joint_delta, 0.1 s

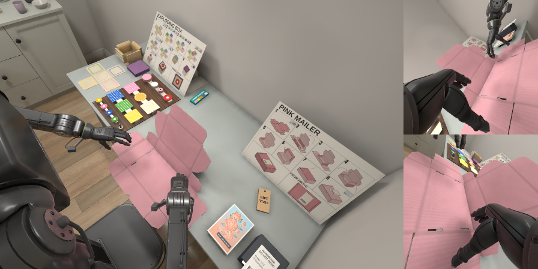R joints 9 49 -51 112 39 -40 -5, 365 -133 52, 2 2 -100, 59 80 3, 81, tips 13 -11 103, 18 89 104, 3 89 106, -11 90 102, -24 88 86. L joints -37 50 -20 127 11 -12 14, 293 160 100, 31 -25 -92, -72 57 -39, 81, tips 13 10 103, 18 -86 105, 3 -89 105, -11 -90 102, -24 -88 86. Torso joints 861. Base. Camera 218 -381 858, 41 39 -82, 74 -67 5

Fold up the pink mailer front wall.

R587464425458607483364500t500500500i500500500m499501501r500500500l500500500 L443437469432441672448500t501501501i500497499m500500500r500500500l500500500 B500500500
